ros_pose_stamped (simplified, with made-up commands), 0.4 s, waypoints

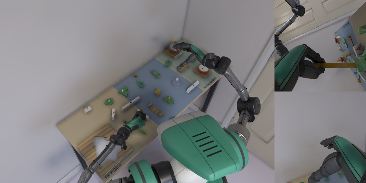R 521 -159 481, 41 75 -51, 90 -25 36, 96, tips 15 -12 123, 21 106 124, 4 106 125, -13 107 122, -28 104 102. L 478 59 155, 89 -40 -22, 37 92 -16, 0, tips 15 -40 124, 25 -49 125, 6 -48 122, -10 -43 55, -22 -42 50. Base. Camera -176 332 1235, 58 -23 -78, -37 -93 0
right_pose: {position: {x: 0.5209, y: -0.1590, z: 0.4809}, orientation: {x: -0.638, y: -0.591, z: -0.468, w: 0.154}}
right_gripper: {position: 0.0960}
right_thumb: {thumb_x: 0.0150, thumb_y: -0.0120, thumb_z: 0.1231}
right_index: {index_x: 0.0211, index_y: 0.1056, index_z: 0.1242}
right_middle: {middle_x: 0.0040, middle_y: 0.1063, middle_z: 0.1253}
right_ring: {ring_x: -0.0125, ring_y: 0.1067, ring_z: 0.1216}
right_little: {little_x: -0.0281, little_y: 0.1044, little_z: 0.1022}
left_pose: {position: {x: 0.4781, y: 0.0586, z: 0.1555}, orientation: {x: 0.100, y: 0.774, z: -0.180, w: 0.599}}
left_gripper: {position: 0.0000}
left_thumb: {thumb_x: 0.0152, thumb_y: -0.0404, thumb_z: 0.1237}
left_index: {index_x: 0.0251, index_y: -0.0490, index_z: 0.1249}
left_middle: {middle_x: 0.0056, middle_y: -0.0476, middle_z: 0.1215}
left_ring: {ring_x: -0.0101, ring_y: -0.0434, ring_z: 0.0553}
left_little: {little_x: -0.0221, little_y: -0.0421, little_z: 0.0504}
base: {forward: 0.0000, left: 0.0000, turn_left: 0.000}

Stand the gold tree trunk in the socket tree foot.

right_pose: {position: {x: 0.5208, y: -0.1589, z: 0.4809}, orientation: {x: -0.638, y: -0.591, z: -0.468, w: 0.155}}
left_pose: {position: {x: 0.4833, y: 0.0673, z: 0.1574}, orientation: {x: 0.072, y: 0.780, z: -0.224, w: 0.579}}
left_thumb: {thumb_x: 0.0189, thumb_y: -0.0573, thumb_z: 0.1171}
left_index: {index_x: 0.0197, index_y: -0.0368, index_z: 0.1198}
left_middle: {middle_x: 0.0054, middle_y: -0.0449, middle_z: 0.1199}
left_ring: {ring_x: -0.0104, ring_y: -0.0428, ring_z: 0.0555}
left_little: {little_x: -0.0216, little_y: -0.0416, little_z: 0.0507}
